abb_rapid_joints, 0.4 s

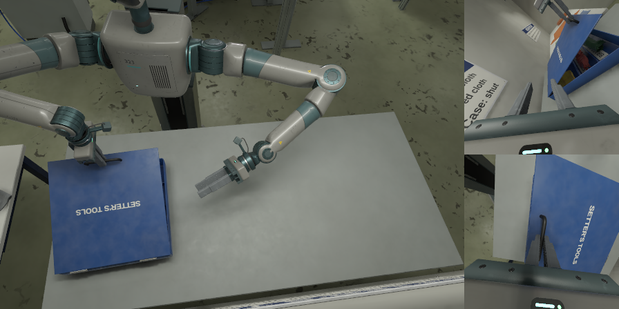R joints 121 34 -111 127 109 -74 -18, 456 -131 1098, 0 0 -100, 97 23 0, 10. L joints 112 81 -132 128 25 12 6, 545 238 1115, 54 -82 -19, -66 -27 -70, 49. Torso joints 747. Base. Camera 874 332 2045, -45 1 -89, -6 100 4
T_ROB_R: MoveAbsJ [120.8,34.2,-110.7,127.0,109.2,-73.6,-17.9], vmax, fine, tool0;
T_ROB_R: g_MoveTo 9.7;
T_ROB_L: MoveAbsJ [111.7,81.1,-131.7,127.8,25.3,11.7,6.3], vmax, fine, tool0;
T_ROB_L: g_MoveTo 49.4;
Set_torso [747.3];
Set_base [0.0,0.0,0.0];

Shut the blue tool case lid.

T_ROB_R: MoveAbsJ [117.9,33.9,-111.8,126.4,109.9,-73.8,-19.3], vmax, fine, tool0;
T_ROB_R: g_MoveTo 6.6;
T_ROB_L: MoveAbsJ [111.6,81.1,-131.7,127.8,25.4,11.6,6.3], vmax, fine, tool0;
Set_base [0.0,-0.2,0.0];
